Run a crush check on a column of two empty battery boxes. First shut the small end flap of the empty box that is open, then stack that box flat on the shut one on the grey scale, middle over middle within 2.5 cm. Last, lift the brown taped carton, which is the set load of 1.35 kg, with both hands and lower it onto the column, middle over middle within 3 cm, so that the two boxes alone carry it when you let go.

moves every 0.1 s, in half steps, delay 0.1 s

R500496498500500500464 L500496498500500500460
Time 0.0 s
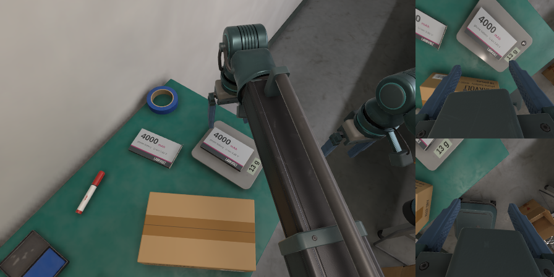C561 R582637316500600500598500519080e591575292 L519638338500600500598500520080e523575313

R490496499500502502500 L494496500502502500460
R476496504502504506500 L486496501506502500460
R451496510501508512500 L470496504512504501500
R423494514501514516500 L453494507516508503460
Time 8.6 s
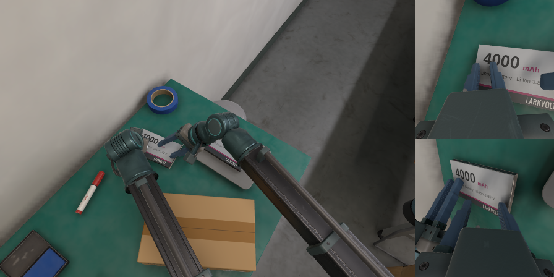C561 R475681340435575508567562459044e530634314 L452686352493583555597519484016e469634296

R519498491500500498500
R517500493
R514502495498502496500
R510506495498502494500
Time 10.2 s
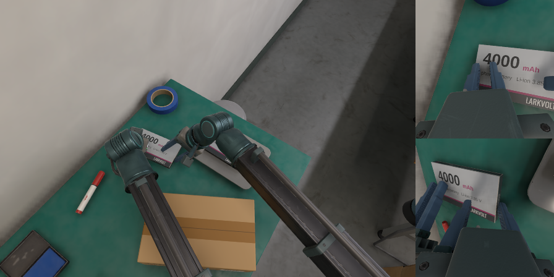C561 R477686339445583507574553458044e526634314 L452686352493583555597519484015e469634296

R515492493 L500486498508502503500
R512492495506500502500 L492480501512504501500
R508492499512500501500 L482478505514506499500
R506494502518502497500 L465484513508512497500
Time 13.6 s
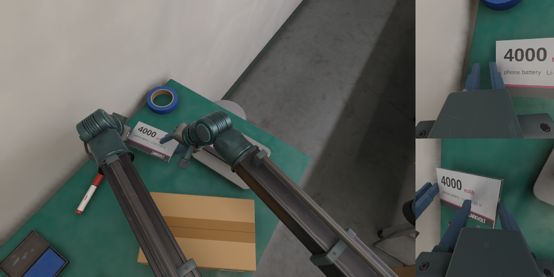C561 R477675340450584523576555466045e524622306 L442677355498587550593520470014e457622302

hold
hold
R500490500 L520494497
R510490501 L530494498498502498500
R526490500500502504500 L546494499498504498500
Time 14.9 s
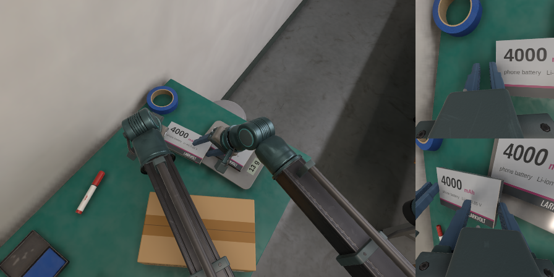C561 R504675339452584526574555461045e548622301 L471677357502587550591520463014e481622303

R576492500502506504500 L600496499498508498500
R574492499502506502500 L598496501498508496500
R570492501502506502500 L594496501498508496500
R558492500502506504500 L580496498498508498500
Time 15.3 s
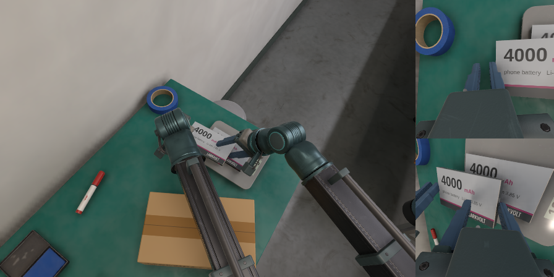C561 R522675339453584529572555457045e564622298 L490677358504587550589520458014e496622303

R546492501502506504500 L566496497
R530492502 L550496496498504496500
R518492503 L536496497
R504492502 L524496496
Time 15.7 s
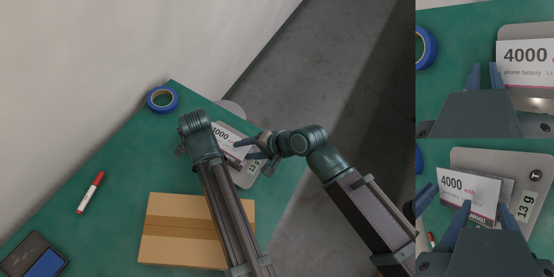C561 R534675338454584530570555454045e574622296 L502677358506587549587520455014e506622303

R496492502
hold
hold
R492494503 L510500495
R492504503e498512502 L510508495e504512498
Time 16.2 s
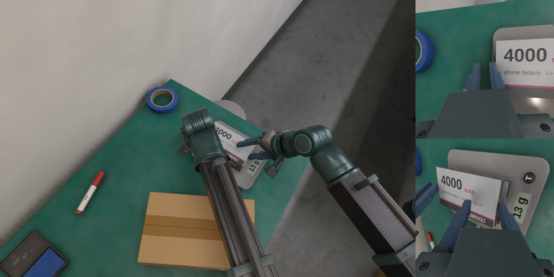C561 R535675338454584530570555454045e575622296 L504677358506587549587519455014e507622303

R492512503e498520502 L510516495e504520498
R492510503e498518502 L510514495e504518498
hold
hold
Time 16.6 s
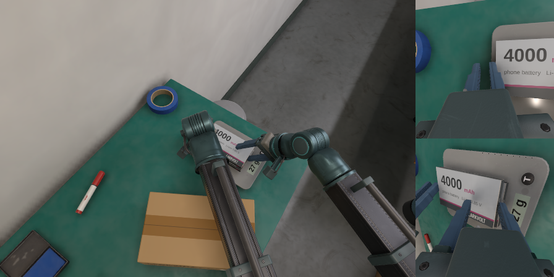C561 R535678338454584530570555454045e575625296 L504680359506587549587520455014e507625303

hold
hold
R496492502 L508496495
R498492500502500502500 L504496496
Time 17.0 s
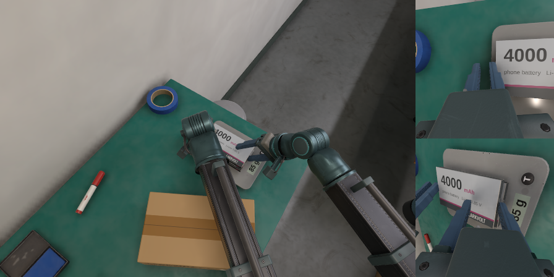C561 R535678338454584530570555454045e575626296 L504680359506587549587519455014e507626303

R502494496 L500496500500500498500
R506494494 L496494504
R510496495500500500500 L492494503502500500500
R508496495 L492496503
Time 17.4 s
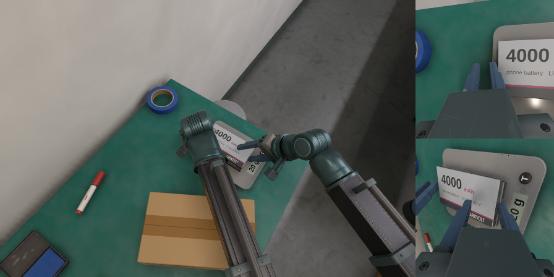C561 R537678337454584530570555454044e576626295 L503680359507587550587519455016e506626304

hold
L500496500
R502496498
hold
hold
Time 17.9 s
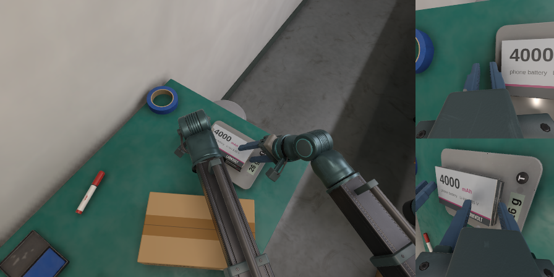C561 R537678337454584530570555454044e576626295 L502680360507586550587519455016e505626304

hold
R500492498 L502492498
R500480498e500484502 L502480498e502484502
R500464498e500468502 L502464498e502468502
R502450498e502460500 L500450498e500460498
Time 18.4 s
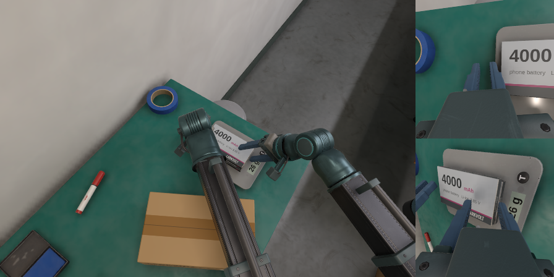C561 R537676337454584530570555454044e576624295 L502678360507586550587519455016e505624304

R502440498e506456498 L500440498e500456494
R502440500e506456498 L500440498e500456494
R500442500e502456500 L502442498e500456498
R500442500e502456500 L502442500e500456500
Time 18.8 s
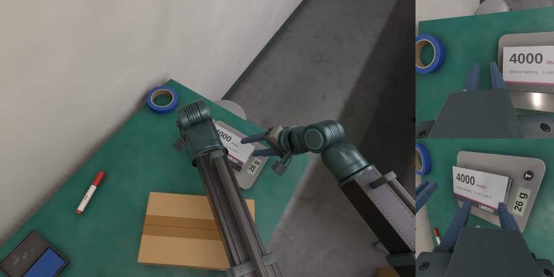C561 R537665337453583531569556455044e577615294 L502667359507586551587520455016e505615303

R500446498e500456500 L500444498e500456502
R502454498e496456504 L500454498e501456508
R502470498e496468506 L500470498e501468510
hold
